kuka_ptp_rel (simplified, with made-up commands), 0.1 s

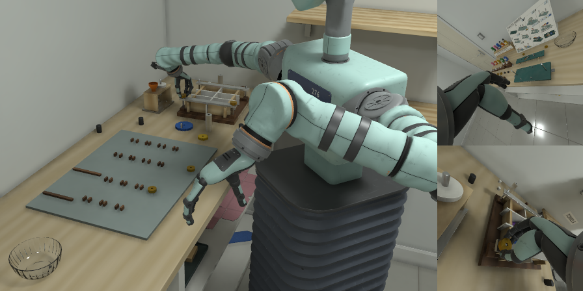R joints -7 77 7 46 91 -115 154, 123 -799 88, 3 3 -100, -94 -33 -4, 19, tips 10 23 104, 20 55 105, 4 54 104. L joints 70 87 -42 113 107 -93 74, 484 316 361, 0 0 -100, -100 0 0, 81, tips 13 10 103, 18 -89 104, 3 -90 105. Torso joints 297. Base. Camera 754 893 828, -37 -79 -48, -91 42 2

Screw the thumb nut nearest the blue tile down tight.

R: PTP_REL {A1 -0.21, A2 0.02, A3 0.08, A4 0.21, A5 0.12, A6 -0.06, A7 0.15}
R: GRIP(4.1)
R: SET_thumb({thumb_x -0.9, thumb_y -1.8, thumb_z -0.1})
L: PTP_REL {A1 -0.03, A2 -0.05, A3 -0.02, A4 -0.07, A5 -0.05, A6 0.03, A7 -0.05}
